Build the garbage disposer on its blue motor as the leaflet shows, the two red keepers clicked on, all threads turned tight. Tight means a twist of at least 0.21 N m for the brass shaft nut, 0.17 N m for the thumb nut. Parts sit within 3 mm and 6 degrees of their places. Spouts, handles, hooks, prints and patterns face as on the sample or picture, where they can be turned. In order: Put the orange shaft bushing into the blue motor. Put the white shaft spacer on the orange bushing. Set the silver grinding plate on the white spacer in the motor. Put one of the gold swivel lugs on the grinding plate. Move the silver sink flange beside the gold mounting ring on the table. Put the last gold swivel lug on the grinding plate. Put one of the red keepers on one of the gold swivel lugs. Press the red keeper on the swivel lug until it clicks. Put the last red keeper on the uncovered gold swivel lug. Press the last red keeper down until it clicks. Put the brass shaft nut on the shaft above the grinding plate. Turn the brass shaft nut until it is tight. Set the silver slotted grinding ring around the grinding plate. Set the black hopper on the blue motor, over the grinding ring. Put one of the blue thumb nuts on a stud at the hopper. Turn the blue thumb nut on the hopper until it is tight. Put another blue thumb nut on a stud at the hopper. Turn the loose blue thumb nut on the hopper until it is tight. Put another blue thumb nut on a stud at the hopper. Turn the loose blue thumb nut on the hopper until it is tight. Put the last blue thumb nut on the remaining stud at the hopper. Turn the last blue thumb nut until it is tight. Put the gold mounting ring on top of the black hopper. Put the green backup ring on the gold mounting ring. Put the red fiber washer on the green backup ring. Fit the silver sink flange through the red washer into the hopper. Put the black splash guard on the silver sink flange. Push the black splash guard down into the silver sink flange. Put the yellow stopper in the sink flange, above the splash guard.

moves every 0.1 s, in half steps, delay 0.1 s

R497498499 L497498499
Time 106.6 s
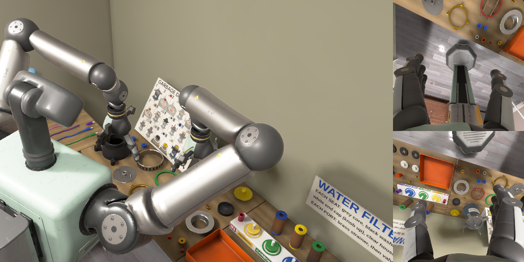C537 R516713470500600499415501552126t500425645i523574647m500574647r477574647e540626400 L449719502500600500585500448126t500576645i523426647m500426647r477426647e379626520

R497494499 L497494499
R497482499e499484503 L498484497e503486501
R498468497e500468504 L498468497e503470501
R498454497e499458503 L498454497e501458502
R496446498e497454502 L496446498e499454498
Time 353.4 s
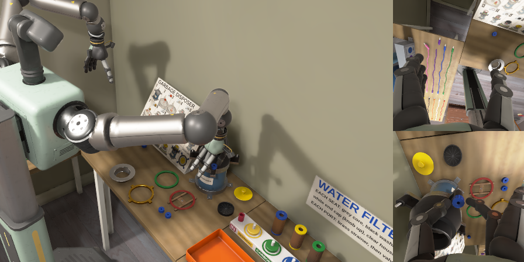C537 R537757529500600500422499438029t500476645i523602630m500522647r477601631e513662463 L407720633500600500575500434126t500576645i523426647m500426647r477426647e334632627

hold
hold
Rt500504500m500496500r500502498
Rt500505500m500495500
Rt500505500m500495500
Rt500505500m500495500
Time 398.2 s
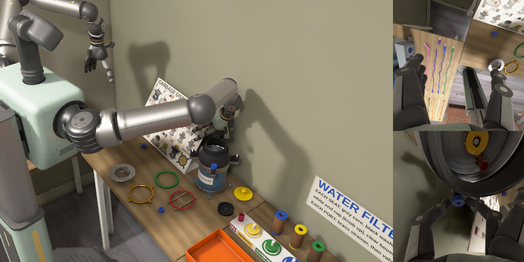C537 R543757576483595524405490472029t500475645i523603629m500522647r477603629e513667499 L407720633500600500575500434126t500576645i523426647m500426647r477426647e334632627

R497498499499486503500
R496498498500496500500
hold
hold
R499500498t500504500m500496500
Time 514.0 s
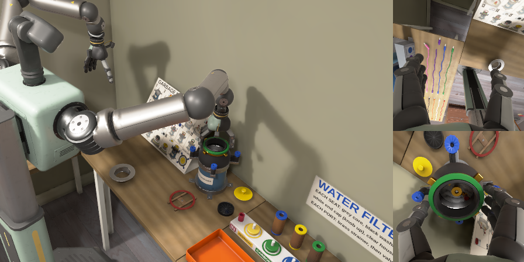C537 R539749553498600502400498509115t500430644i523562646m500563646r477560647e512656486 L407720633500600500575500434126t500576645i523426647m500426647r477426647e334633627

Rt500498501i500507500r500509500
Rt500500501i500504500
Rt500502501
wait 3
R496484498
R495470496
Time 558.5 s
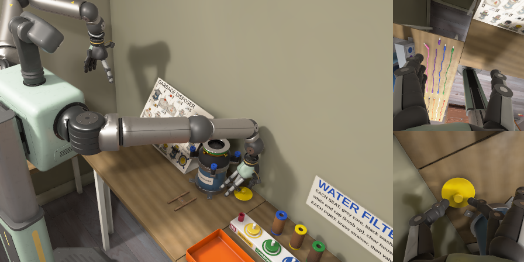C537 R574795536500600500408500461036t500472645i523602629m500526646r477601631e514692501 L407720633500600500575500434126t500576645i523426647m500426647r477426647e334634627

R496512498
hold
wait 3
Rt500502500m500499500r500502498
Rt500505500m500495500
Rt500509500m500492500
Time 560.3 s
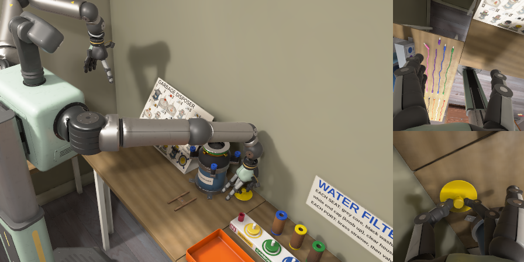C537 R575798536500600500408500462017t500482644i523591638m500516646r477589640e514694501 L407720633500600500575500434126t500576645i523426647m500426647r477426647e334634627

R496494498i500493504r500501500
R497480499i500493504
R496460498i500493504
R494438487r500499500
R495422474i500497501r500497502
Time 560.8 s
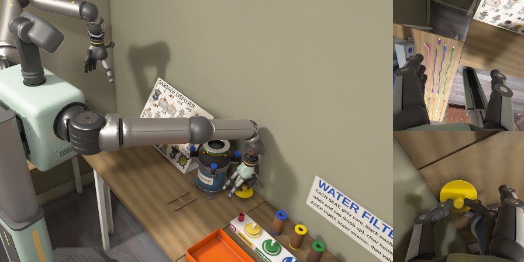C537 R575793536500600500408500462017t500482644i523581644m500516646r477588640e514692500 L408720634500600500575500434126t500576645i523426647m500426647r477426647e334634627

R497406469500498500500
R495394470500496500500i500498500r500496502
R493388481500496500500r500499501
R490388495498494501500
R487388509498494501500r500499500
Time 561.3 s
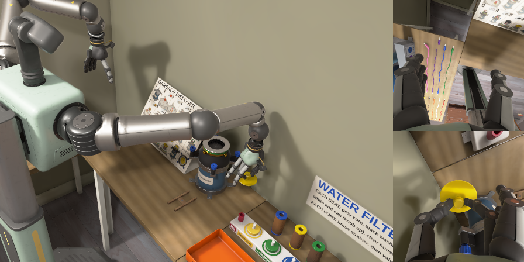C537 R574767530500600501409501459017t500482644i523577645m500516646r477585642e517676486 L407720633500600500575500434126t500576645i523426647m500426647r477426647e334634627

R479390523500494500500r500502498
R468396532500492500500e486440519
R458402542500492500500r500498501e481432526
R443416549498494501500e480440527
R430432554498494501500e480448520
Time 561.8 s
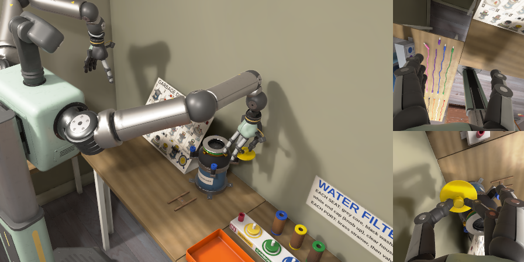C537 R567739538500600501411500454017t500482644i523577645m500516646r477585642e513659487 L407720633500600500575500434126t500576645i523426647m500426647r477426647e334634627

R417456556e480454510
R407482551500496500500e487468501
R409506540
R421522529
R449530516
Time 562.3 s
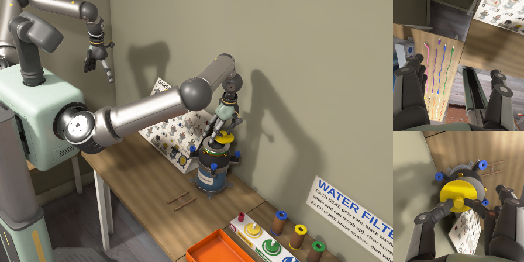C537 R545733551501600500413501451017t500482644i523577645m500516646r477582644e510649487 L407720634500600500575500434126t500576645i523426647m500426647r477426647e334634627

R474528507
R489516502
hold
hold
hold
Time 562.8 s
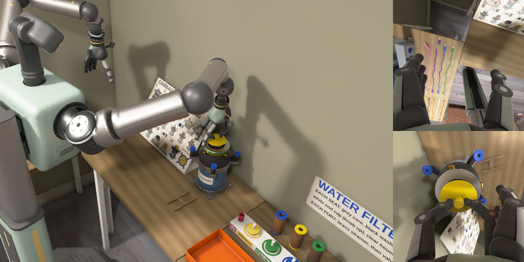C537 R540738553500600500413500451017t500482644i523577645m500516646r477582644e511652486 L407720633500600500575500434126t500576645i523426647m500426647r477426647e334634627

hold
R499500498
R501504497
R501508497499500503500
R501508497
R499508498501500502500
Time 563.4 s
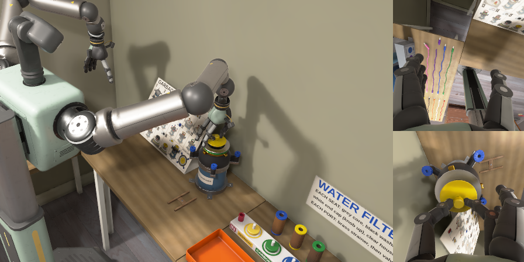C537 R540739553499600500413499451017t500482644i523577645m500516646r477582644e511652486 L407720633500600500575500434126t500576645i523426647m500426647r477426647e334634627

R499508498
R499508498
R499506498
R497508499
R497508499
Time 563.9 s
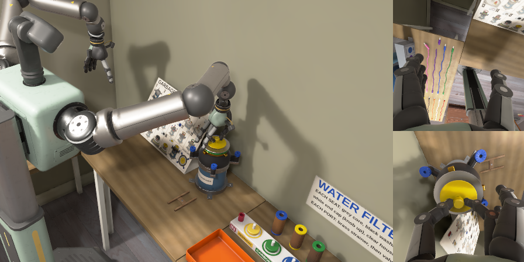C537 R540742553498600501413499451017t500482644i523577645m500516646r477582644e511654486 L407720633500600500575500434126t500576645i523426647m500426647r477426647e334634627

hold
R499500498
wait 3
Rt500508497m500488496r500499500
Rt500503499m500495499
Rt500499500m500501500r500501500
Rr500501500
Rt500499500
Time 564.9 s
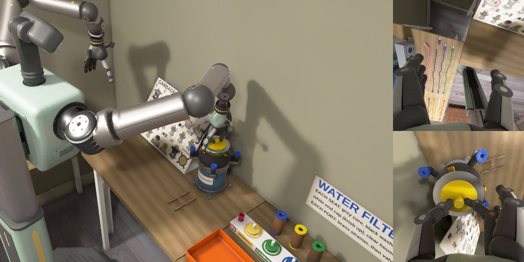C537 R541743553498600501413499451019t500481645i523577645m500518646r477582644e512654486 L407720633500600500575500434126t500576645i523426647m500426647r477426647e334634627

Rt500499500m500501500
Rt500497500i500503499m500502500r500502499
hold
Ri500504498r500503498
Ri500512493m500501500r500509494
Rt500499500i500516490m500501500r500510493
Ri500516490r500512492
Ri500509494r500511491
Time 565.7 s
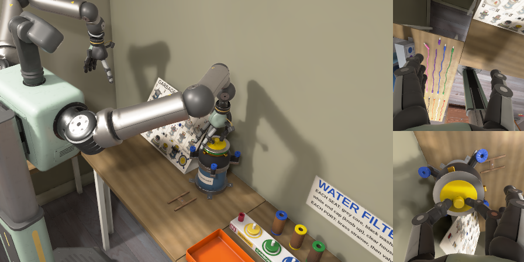C537 R541743553498600501413499451025t500478645i523591637m500521646r477591638e512654486 L407720633500600500575500434126t500576645i523426647m500426647r477426647e334634627

Ri500506495m500501500r500509493
Ri500505496
Rt500498500m500502500
R496488498t500495500m500505500
R496472498t500492500i500501499m500508500r500501499
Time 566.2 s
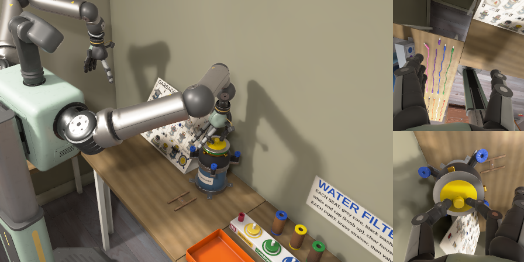C537 R541743553498600500413499451028t500477645i523602630m500522646r477602630e512654486 L407720633500600500575500434126t500576645i523426647m500426647r477426647e334634627

R493448497t500489500m500510500r500501499
R488428493t500488500m500511500e483458499
R471426478t500487500m500512500e478448481
R451436460t500488500m500511500e479454456
R434456445m500508500e480466436
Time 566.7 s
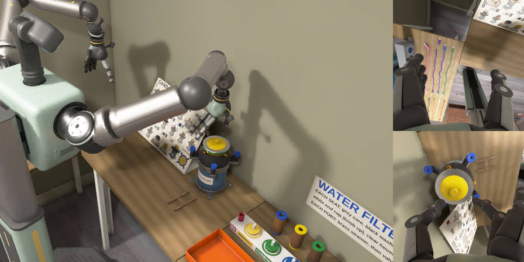C537 R537728550499600501413499451057t500462645i523602629m500537646r477601630e508646483 L407720634500600500575500434126t500576645i523426647m500426647r477426647e334633627

R427476438e488484429
R428486440e493500433
R434490445e495508441
R448492460e496508457
R464494473e498506475
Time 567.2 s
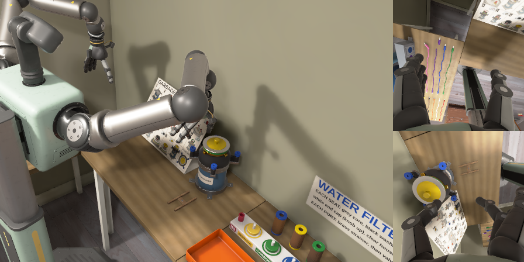C537 R518723535499600501413500451069t500456645i523602629m500542646r477601630e505643463 L407720633500600500575500434126t500576645i523426647m500426647r477426647e334634627

R480496484e499502491
R491498494
hold
hold
hold
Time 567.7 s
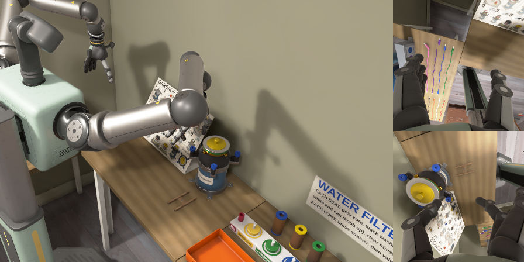C537 R515722532498600501413499451069t500456645i523602629m500542646r477601630e505644459 L407720633500600500575500434126t500576645i523426647m500426647r477426647e334634627

hold
hold
hold
hold
hold
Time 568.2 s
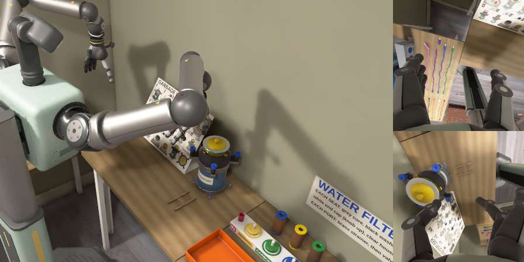C537 R515722532498600501413499451069t500456645i523602629m500542646r477601630e505644459 L407720633500600500575500434126t500576645i523426647m500426647r477426647e334634627

hold
hold
hold
hold
hold
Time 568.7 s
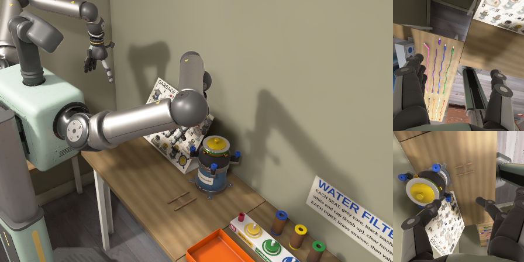C537 R515722532498600501413499451069t500456645i523602629m500542646r477601630e505644459 L407720633500600500575500434126t500576645i523426647m500426647r477426647e334634627

done
